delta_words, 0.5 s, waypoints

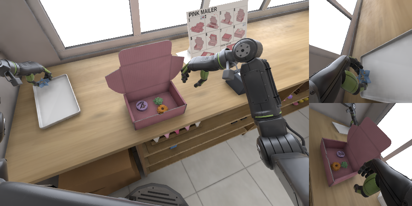R 150 427 428, -12 99 7, -87 -14 48, 34, tips 15 23 124, 21 72 125, 4 71 125, -12 71 122, -28 74 109. L -560 519 527, -20 96 17, -56 3 -83, 34, tips 15 -21 124, 23 -78 125, 7 -62 125, -11 -43 56, -22 -42 51. Base. Head 8 53. Camera 1373, 0 80 60, 100 0 0

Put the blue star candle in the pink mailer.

R right 0 tipaway 0 open 1t500500500i500500500m499500500r500500500 L up 72 near 1 tipaway 0 close 15t500490498i499504500m500505498r500500500l501501500 B500500500 E500499
